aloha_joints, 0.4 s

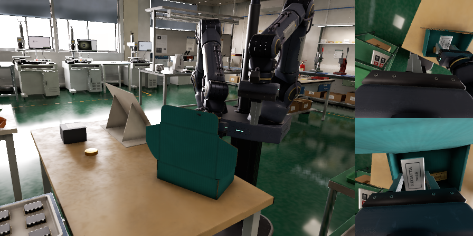R joints -41 60 -15 84 -13 40 41, 509 56 926, 17 0 -99, 1 -100 0, 57. L joints -24 31 -25 86 -8 66 6, 507 207 1076, 0 -1 -100, 1 -100 1, 0. Torso joints 579. Base. Camera 1269 408 1290, -81 -52 -28, -55 84 4
[-0.418, 0.543, -0.439, 1.503, -0.135, 1.150, 0.101, 0.00, -0.715, 1.044, -0.269, 1.464, -0.234, 0.706, 0.711, 0.52, 0.579, 0.000, 0.000, 0.000]

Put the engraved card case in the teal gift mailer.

[-0.418, 0.543, -0.439, 1.503, -0.135, 1.151, 0.100, 0.00, -0.679, 1.266, -0.267, 1.348, -0.228, 0.595, 0.738, 0.43, 0.579, 0.000, 0.000, 0.000]
